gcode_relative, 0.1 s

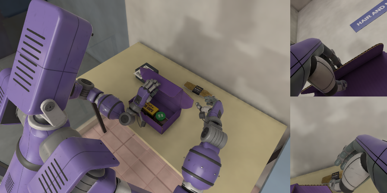R 625 -219 243, 30 81 -50, 96 -24 17, 32, tips 15 23 124, 21 70 125, 4 70 126, -13 71 122. L 557 5 214, 100 4 -7, -7 0 -100, 24, tips 15 -29 123, 22 -69 125, 4 -68 125, -12 -67 122. Base. Camera 102 -414 893, 42 47 -77, 73 -68 -2

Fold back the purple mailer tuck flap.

T2 G91 G1 X-3.8 Y0.1 Z0.2 A-0.6 B0.4 C-0.3 S29.4
T2 M100 (index) -1.4 0.5 0.2
